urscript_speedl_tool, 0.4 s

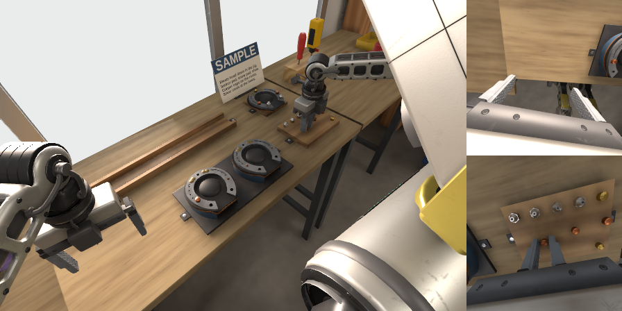R 213 549 655, 0 100 0, 75 0 66, 20. L -248 415 193, 0 100 0, 85 0 53, 110. Base. Camera 582, -4 72 70, 100 6 0

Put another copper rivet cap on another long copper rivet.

speedl(in_tool([0.000, 0.000, 0.000, 0.00, 0.00, 0.00]), a=5) # right
rq_move(255) # right
speedl(in_tool([0.000, 0.000, 0.000, 0.00, 0.00, 0.00]), a=5) # left
rq_move(0) # left
set_base([0.000, 0.000, 0.000])
